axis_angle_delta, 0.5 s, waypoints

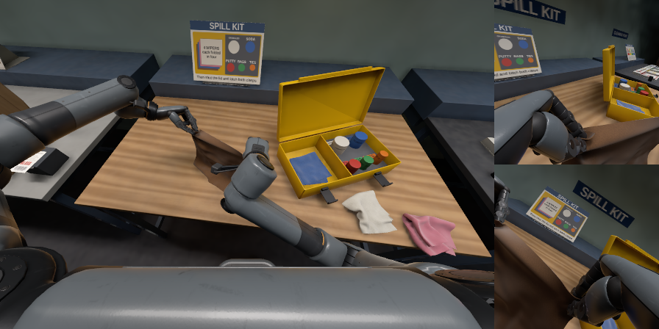R 458 -10 218, 30 6 -95, 93 -22 29, 0, tips 15 38 124, 24 49 124, 6 48 124, -14 43 56. L 591 204 218, -36 -61 -71, -84 55 -4, 0, tips 16 -37 124, 24 -48 124, 6 -48 125, -14 -42 56. Base. Head 0 55. Camera 122 1 659, 57 0 -82, 0 -100 0

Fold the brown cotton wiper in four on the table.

right position: 3.9 -2.5 -4.1; rotation: 0.14 0.89 -0.43 7.9; thumb: 0.3 2.0 -0.7; index: -0.1 -0.9 -0.4; middle: 0.0 -0.9 -0.5; ring: 0.0 0.0 0.0
left position: 4.0 -2.4 -4.0; rotation: 0.98 -0.15 0.13 2.3; thumb: 0.3 -2.0 -0.8; index: -0.1 0.9 -0.3; middle: 0.0 0.8 -0.5; ring: 0.0 0.1 0.0
base: 0.0 0.0 0.0
